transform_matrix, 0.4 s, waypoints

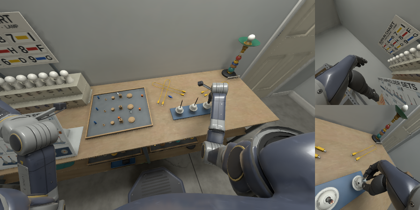R 504 -465 107, -1 0 -100, 64 -77 -1, 14, tips 15 32 124, 24 61 125, 6 61 126, -10 40 63, -22 40 57. L 397 458 392, 34 71 -62, -45 -46 -77, 96, tips 15 12 123, 21 -106 124, 4 -106 125, -13 -107 122, -28 -104 102. Base. Head -11 54. Camera 104 -14 711, 58 -12 -81, -20 -98 0
right matrix: 0.772 0.636 -0.011 0.504 0.636 -0.772 0.003 -0.465 -0.007 -0.009 -1.000 0.107; gripper: 0.014; thumb: 0.015 0.032 0.124; index: 0.024 0.061 0.125; middle: 0.006 0.061 0.126; ring: -0.010 0.040 0.063; little: -0.022 0.040 0.057
left matrix: 0.825 -0.454 0.336 0.397 -0.539 -0.456 0.708 0.458 -0.168 -0.765 -0.621 0.392; gripper: 0.096; thumb: 0.015 0.012 0.123; index: 0.021 -0.106 0.124; middle: 0.004 -0.106 0.125; ring: -0.013 -0.107 0.122; little: -0.028 -0.104 0.102
base: 0.000 0.000 0.000
head: -0.197 0.936

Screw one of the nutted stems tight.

right matrix: -0.026 1.000 -0.006 0.504 1.000 0.026 0.000 -0.466 0.000 -0.006 -1.000 0.107; thumb: 0.015 0.032 0.125; index: 0.024 0.062 0.125; middle: 0.006 0.061 0.125; ring: -0.010 0.040 0.066; little: -0.022 0.040 0.058
left matrix: 0.825 -0.454 0.336 0.398 -0.539 -0.456 0.708 0.457 -0.168 -0.766 -0.621 0.392
